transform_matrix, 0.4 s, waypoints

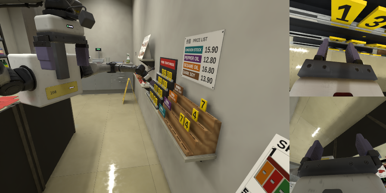R 518 -294 420, 0 0 -100, 0 -100 0, 94. L 437 651 166, 56 35 -75, 54 -84 1, 50. Base. Camera 849 -563 454, -35 88 -31, 93 38 2
right matrix: 1.000 0.000 0.000 0.518 0.000 -1.000 0.001 -0.294 0.000 -0.001 -1.000 0.420; gripper: 0.094
left matrix: 0.626 0.538 0.565 0.437 0.407 -0.843 0.353 0.651 0.666 0.009 -0.746 0.166; gripper: 0.050
base: 0.000 0.000 0.000

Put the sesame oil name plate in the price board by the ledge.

right matrix: 1.000 0.000 0.000 0.518 0.000 -1.000 0.000 -0.294 0.000 0.000 -1.000 0.421
left matrix: 0.528 0.696 0.487 0.451 0.595 -0.712 0.373 0.592 0.606 0.093 -0.790 0.196; gripper: 0.020
base: 0.000 -0.001 0.000
